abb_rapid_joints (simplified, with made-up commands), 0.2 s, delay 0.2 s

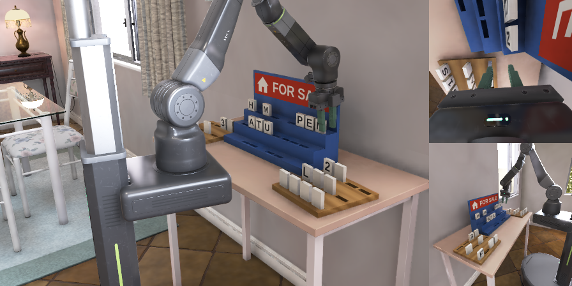R joints -13 42 91 0 41 -90, 564 49 943, 10 3 -99, 97 21 10, 34. Torso joints 512. Base. Camera -203 -1191 1391, 28 90 -33, 95 -31 -5
MoveAbsJ [-12.8,41.6,91.1,0.4,41.3,-89.8], v10, fine, tool0;
g_MoveTo 34.0;
Set_torso [511.5];
Set_base [0.0,0.0,0.0];

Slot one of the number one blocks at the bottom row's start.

MoveAbsJ [-3.9,47.0,90.9,0.5,40.9,-95.9], v300, fine, tool0;
Set_base [-0.1,-0.1,0.0];
